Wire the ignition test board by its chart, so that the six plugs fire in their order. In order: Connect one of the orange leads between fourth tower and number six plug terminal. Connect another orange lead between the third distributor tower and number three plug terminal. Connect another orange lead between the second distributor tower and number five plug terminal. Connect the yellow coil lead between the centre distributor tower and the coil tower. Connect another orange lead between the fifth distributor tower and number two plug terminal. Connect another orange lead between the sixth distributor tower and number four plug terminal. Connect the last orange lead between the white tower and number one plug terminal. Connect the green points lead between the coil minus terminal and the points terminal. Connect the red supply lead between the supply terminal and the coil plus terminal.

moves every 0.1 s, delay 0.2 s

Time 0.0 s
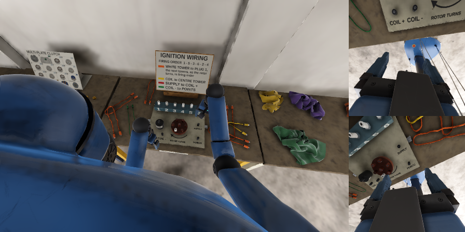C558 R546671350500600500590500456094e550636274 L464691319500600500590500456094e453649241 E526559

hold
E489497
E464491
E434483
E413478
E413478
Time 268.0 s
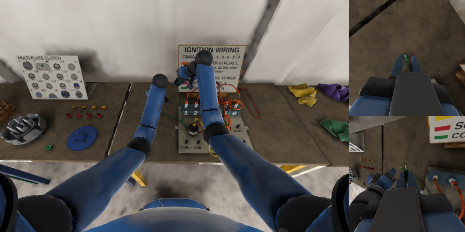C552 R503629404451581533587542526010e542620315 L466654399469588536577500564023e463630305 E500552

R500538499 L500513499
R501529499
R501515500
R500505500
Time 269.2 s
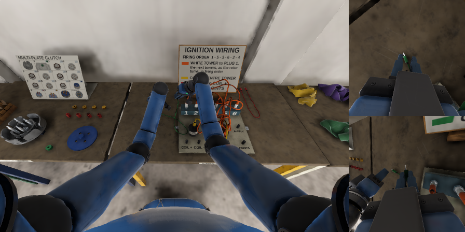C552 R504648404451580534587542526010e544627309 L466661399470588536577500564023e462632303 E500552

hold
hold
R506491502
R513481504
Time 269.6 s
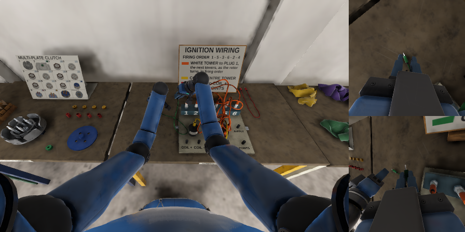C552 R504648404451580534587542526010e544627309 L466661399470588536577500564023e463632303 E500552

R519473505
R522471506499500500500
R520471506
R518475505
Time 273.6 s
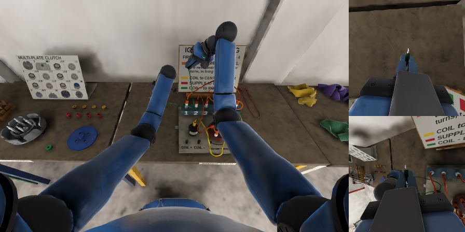C552 R516591403446575539582557505010e550606325 L467640399460589521531491595010e468617315 E500552

R488493458487522524500 L495461496523488477500
R488498458483520524500 L490469493521485475500
R489499460481518524500 L486475489518484473500
R489500461480517524500 L482483484514484472500
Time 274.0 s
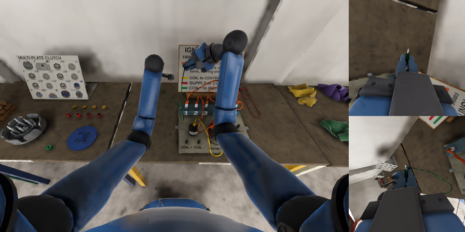C552 R512587385437561547552579468010e551619317 L466622398483586548505452588010e462625311 E500552

R490500460478516524500 L479488480511484471500
R490502459477515523500 L476491477508484469500
R490505459475514521500 L473493474505484468500
R489511459474513520500 L468493469503485468500
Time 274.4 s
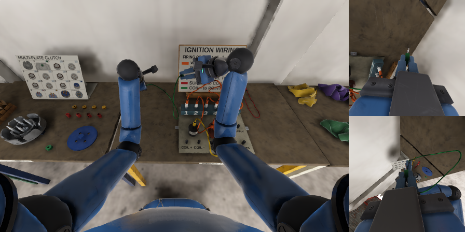C552 R507587368428552546511575434010e551629308 L457616389507578562460445574010e450633304 E500552

R489518460472513519500 L463492466503487469500
R490526460471513516500 L460490465508490471500
R491532461471512514500 L459489464513492474500
R492534463474510513500 L461489466514494480500
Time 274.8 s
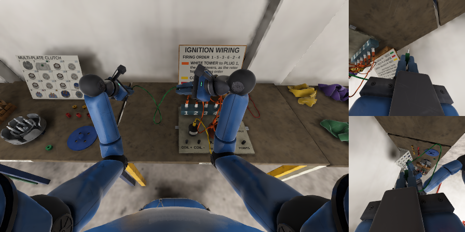C552 R503592353424549542481546413010e550636300 L443613377525568569429464561010e438639296 E500552

R493532467479508512500 L465490470513496486500
R494527475485506509500 L472492477509498491500
R496520482490504506500 L480495483506500494500
R498511491495502503500 L489498492
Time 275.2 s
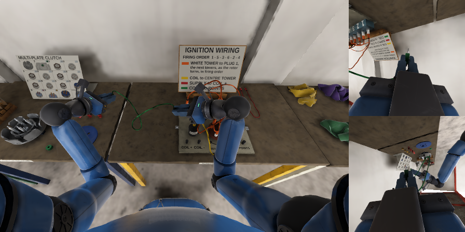C552 R500606338420548536463508407010e551648281 L427608363535544583416475549010e429648277 E500552

L496500498
hold
hold
hold
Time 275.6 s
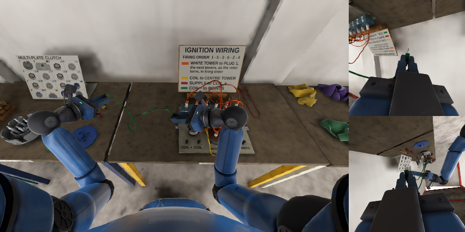C552 R499611334419547535460500408010e551651272 L423607359537540584416477548010e427649272 E500552

B499496500
B497490500
B496482500
B495475500
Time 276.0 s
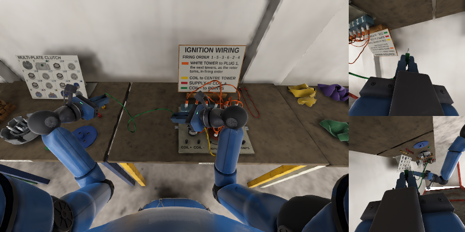C552 R499611334419547535460500408010e552651272 L423607359537540584416477548010e428649272 E500552

B493469500
B492463500
B491457500
B490453500
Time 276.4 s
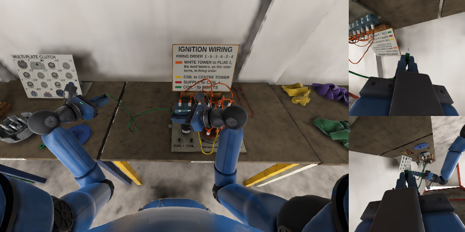C552 R499611334419547535460500408010e551651272 L423607359537540584416477548010e427649272 E500552

B489450500
B489446501
B488444501
B488442500
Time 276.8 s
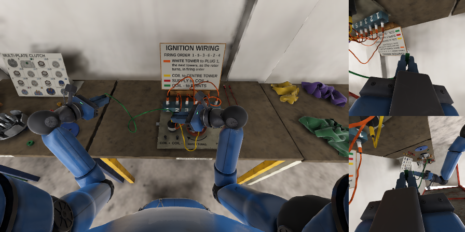C552 R499610334419547535460500408010e548651273 L423607359537540584416477548010e425649273 E500552

B488443500
B488443500
L500500500 B488445500
B489447500
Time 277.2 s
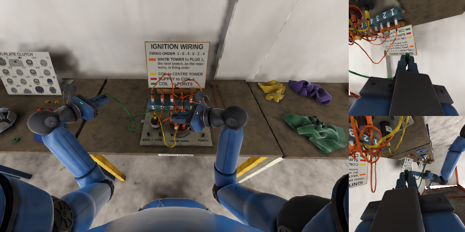C552 R499610334419547535460500408010e551651272 L423607359537540584416476548010e427649272 E500552

B489451500
B490455500
B491460500
B493466500
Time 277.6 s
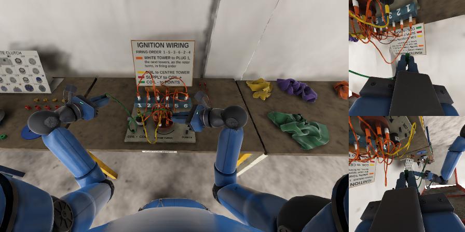C552 R499610334419547535460500408010e548651273 L423607359537540584416476548010e424649273 E500552

B494472500
R498500500 B496478500
B497485500
B498493500
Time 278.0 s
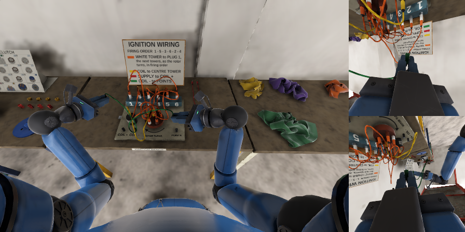C552 R499610334419547535460500408010e549651272 L423607359537540584416476548010e425649272 E500552

hold
hold
hold
hold
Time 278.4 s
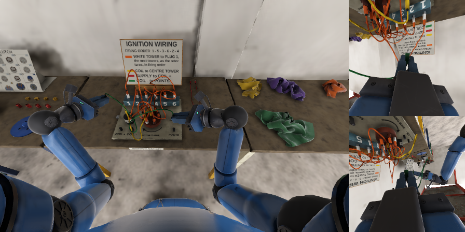C552 R499610334419547535460500408010e551651272 L423607359537540584416476548010e427649272 E500552

hold
hold
hold
hold
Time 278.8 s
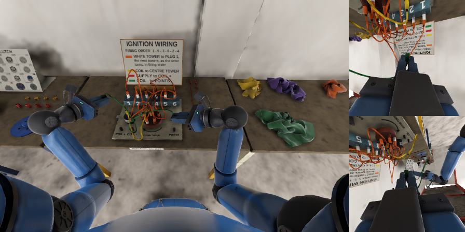C552 R499610334419547535460500408010e550651272 L423607359537540584416476548010e427649272 E500552

R500493511 L504487501498502499500
R501488524500499501500 L510476502496505498500
R501488536500498501500 L522478504494508497500
R501494544500498502500 L530490506492510496500
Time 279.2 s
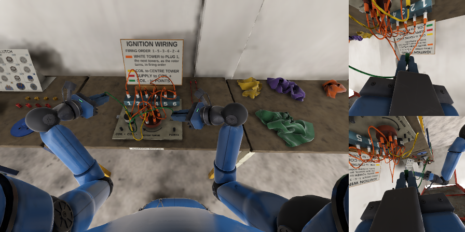C552 R499608339419547535461500408010e551649278 L425602360540542582417479552010e424646278 E500552

R501509543 L525517504491512495500
R501526536500501500500 L514543500491512493500
R501540521500503499500 L506553497493510493500
R500549508 L502554496495507495500
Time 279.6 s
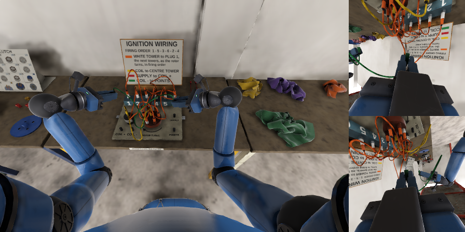C552 R499610355417546532463499407010e551645286 L435605361554547569425491565010e424644283 E500552

R500553502501502499500 L500555498497504497500
R501554500 L500555499
R501553499 L501554500
R501551500 L500553500
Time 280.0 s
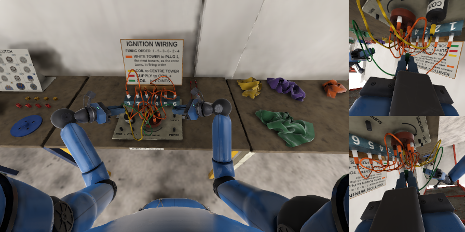C552 R500634360419547535460500408010e552651273 L436633361564547561431501572010e432651269 E500552

R500545500 L500547499
R500538499 L500540499
R500529499 L500532500
R501522500 L500523500
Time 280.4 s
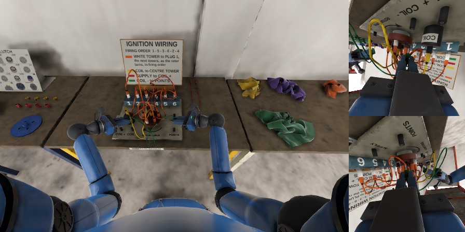C552 R500654359419546535460500408010e552653263 L436654360564547561431500572010e437654260 E500552

R501512500 L500512499
hold
hold
hold
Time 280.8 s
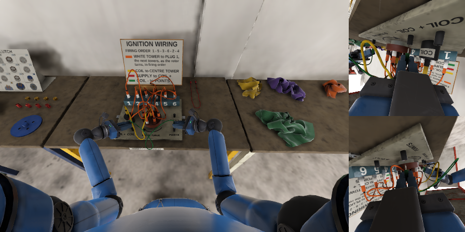C552 R500661359419546535460500408010e553654262 L436660360564548561431500572010e438654258 E500552

hold
hold
L500499501
hold
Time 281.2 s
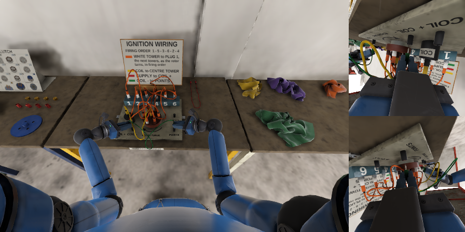C552 R500660359419547535460500408010e553654262 L436660360563548561431500572010e438654258 E500552

hold
hold
hold
hold
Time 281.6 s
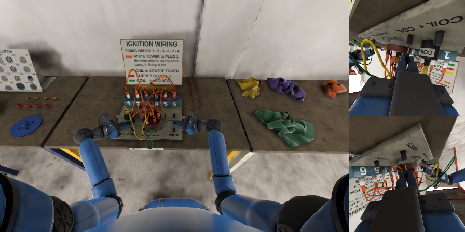C552 R500660359419547535460500408010e553654262 L436660360563548561431500572010e438654259 E500552

R500502500500500499500 L500503500
R500505500 L500506499
R500506499 L501506499
R501505499 L501505500
R501504500 L500504500
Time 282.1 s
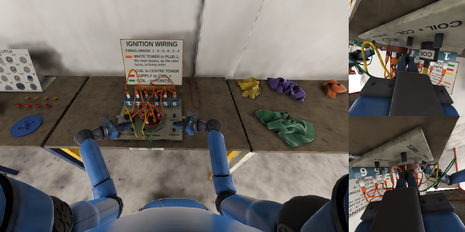C552 R500662359419547535460500408010e553654261 L436662360563548561431500572010e438654258 E500552

R500504500 L500504500
R500506500 L500506500
R500508500 L500509500
R500511500 L500512500
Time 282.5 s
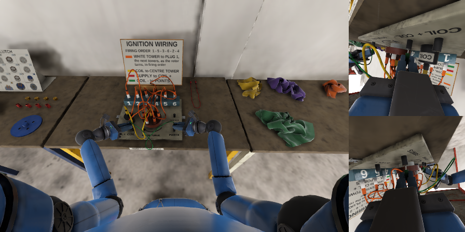C552 R500664359419547535460500408010e553654261 L436664361564548561431500572010e438654258 E500552

R500513500 L500513500
R500514500 L500515500499500501500
R500516501 L501517501
R499513501
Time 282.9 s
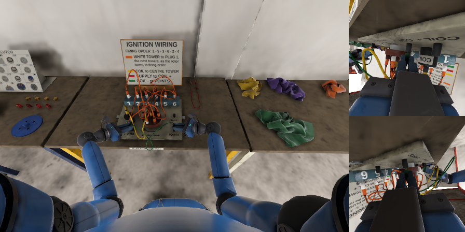C552 R500666360418545536460501408010e552654261 L436666361564546562430499572010e438655258 E500552

hold
R499513501497500497500
hold
R499512501
R499506501 L501507501
R499500501 L501500501
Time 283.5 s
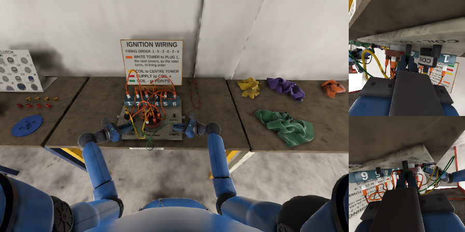C552 R500667361418544537460501408010e552654261 L435666362564544563430498572010e438655258 E500552

R499498501 L501499500
hold
R500498500
hold
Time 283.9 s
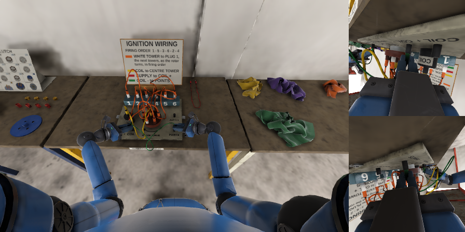C552 R500666359419548535460500408010e553654260 L436666360563547561431500572010e439654257 E500552

R500498500500500500526 L500499500500500500510
R500499500 L500500500
R500500500
L500501500
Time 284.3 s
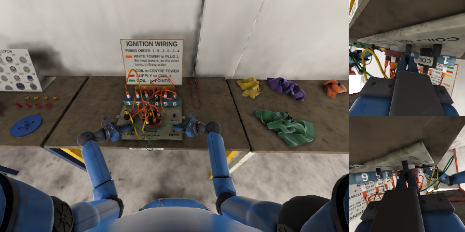C552 R500667359420548535460500408010e553654260 L436666360563548561430500572010e439654257 E500552

hold
R500501500
hold
hold
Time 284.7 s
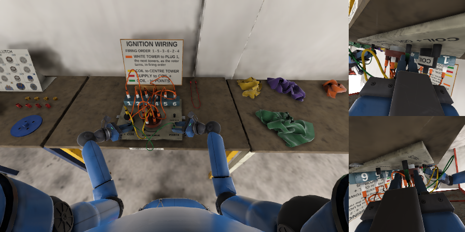C552 R500667359420548535460500408036e553654261 L436666361563547561430499572010e439654257 E500552

hold
hold
hold
R513491494 L494494493
R526481489 L487488487
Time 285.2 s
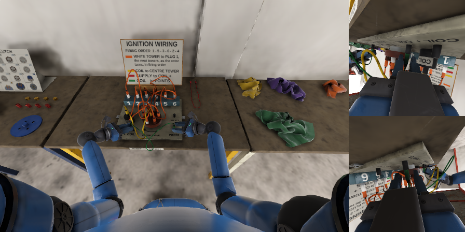C552 R500667359420548535460500408036e553654260 L436667360563547561430500572020e439654257 E500552

R533471485 L482484482
R533462484 L479481479
R525452489 L476477479499499503500
R515445495501499497500 L474473481497498506500
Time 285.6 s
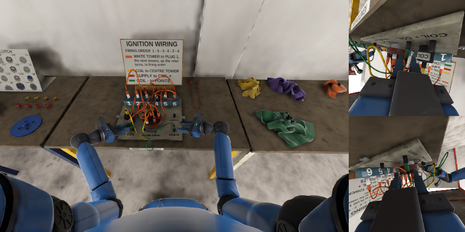C552 R511657354420548535460500408036e555655258 L430661354563547562430499572020e438655256 E500552

R510446506505497486500 L474471485496497509500
R511452519509495476500 L475469488496496511500
R514466532512494471500 L476466492497493512500
R518482542515494469500 L475465494498490513500
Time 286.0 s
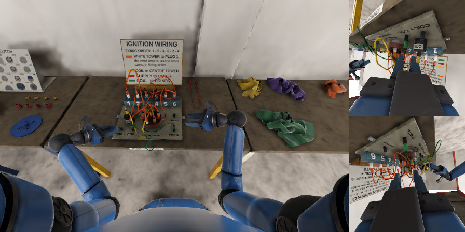C552 R518637353424554536462507408036e556652268 L420651347557554562428496570020e434654258 E500552

R520494544515494468500 L473465493501488514500
R520499542514494468500 L469467492504486515500
R519501539512493468500 L463475491504486516500
R519502537509491466500 L459483489502486516500
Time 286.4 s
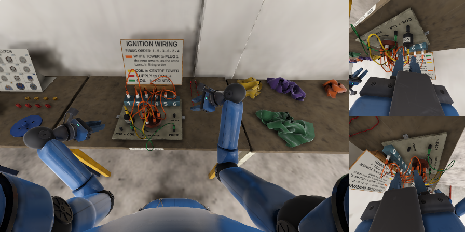C552 R526628372454577545484543411036e553641293 L407634343532565569420479557020e428652263 E500552

R518502536504491465500 L456495487498486516500
R518502535499491466500 L456507486493487516500
R519502535494490467500 L460519486489488514500
R520503536490490467500 L465528487485489511500
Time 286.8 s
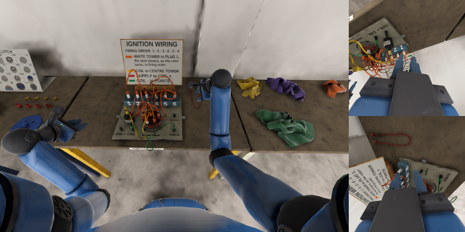C552 R534628387485586549516551416036e548635302 L391628339504568573417461541020e425651263 E500552

R521507538489491467500 L471536488483490508500
R521515539491491467500 L476539489482490505500
R517532530494492472500 L481539489483491502500
R511548519496494479500 L484537490485492500500
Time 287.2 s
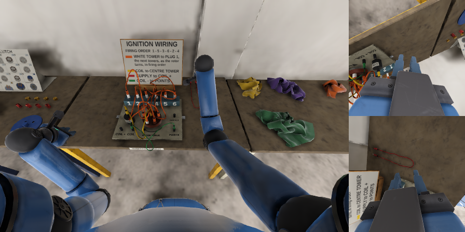C552 R544631405528589537551519416036e539618317 L374641332479582553418455536020e426651263 E500552

R505552508499496488500 L486532492489494500500
R501548502 L488525494493495501500
R500541499 L491520495496496502500
R500531499500500500500 L493515496498497502500
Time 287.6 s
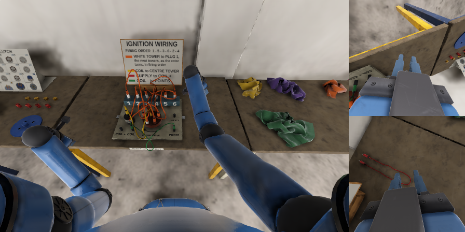C552 R548650412547581535560500420036e538619315 L367657328473590534414462535020e428652263 E500552

R500517499 L496508498
hold
R500500500
hold
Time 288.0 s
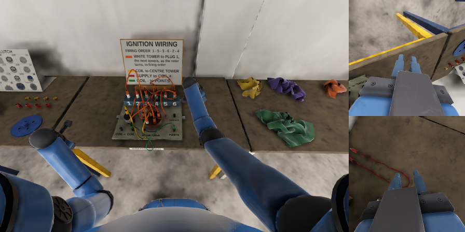C552 R548660412548581535560499420036e538621314 L364662327470591530414461533020e429652262 E500552

R500502500
R498514499
R496527497501499500500
R496532497
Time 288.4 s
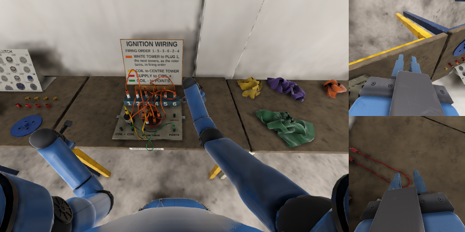C552 R548662412547581535560500420036e538621314 L364662327470591530414461533020e429652262 E500552

R498530498
R499524499
R499516499
R499508500500500501500
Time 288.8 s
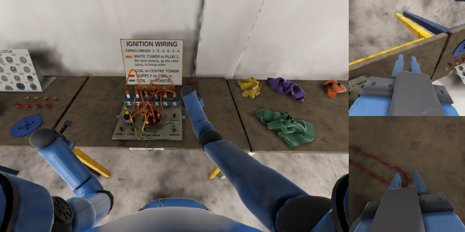C552 R547675411547580536560500420036e537622312 L364662327470591530414461533020e429652262 E500552

R500502500
hold
hold
R500501500500500500464
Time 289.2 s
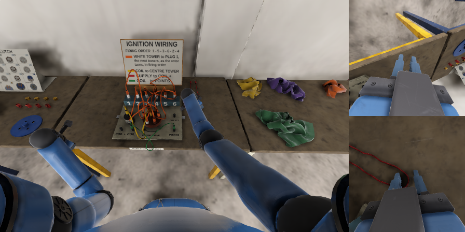C552 R546678411547581536560500420036e537622313 L364662327470591530414461533020e429652262 E500552

hold
hold
hold
hold
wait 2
